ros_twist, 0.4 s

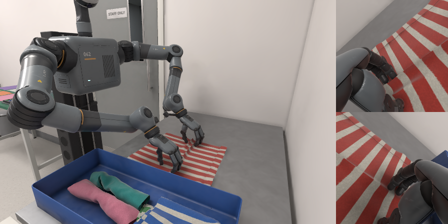R 527 -64 817, 3 1 -100, 100 0 3, 53, tips 17 11 123, 27 80 125, 6 81 124, -15 79 121. L 529 160 816, 2 -1 -100, -100 1 -2, 39, tips 17 -24 122, 26 -78 124, 6 -81 124, -16 -81 121. Base. Camera 834 -623 1260, -46 83 -32, 87 49 0

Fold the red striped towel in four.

right_twist: {linear: {x: 0.000, y: 0.000, z: 0.000}, angular: {x: 0.00, y: 0.00, z: 0.00}}
right_gripper: {position: 0.018}
right_thumb: {thumb_x: 0.003, thumb_y: 0.048, thumb_z: -0.007}
right_index: {index_x: -0.003, index_y: -0.035, index_z: -0.005}
right_middle: {middle_x: 0.000, middle_y: -0.024, middle_z: -0.002}
right_ring: {ring_x: 0.003, ring_y: -0.022, ring_z: 0.000}
left_twist: {linear: {x: 0.000, y: 0.000, z: 0.000}, angular: {x: 0.00, y: 0.00, z: 0.00}}
left_gripper: {position: 0.021}
left_thumb: {thumb_x: -0.003, thumb_y: 0.006, thumb_z: 0.004}
left_index: {index_x: -0.001, index_y: 0.009, index_z: 0.000}
left_middle: {middle_x: 0.000, middle_y: 0.015, middle_z: 0.000}
left_ring: {ring_x: 0.002, ring_y: 0.028, ring_z: -0.001}
cmd_vel: {linear: {x: 0.000, y: 0.000}, angular: {z: 0.000}}
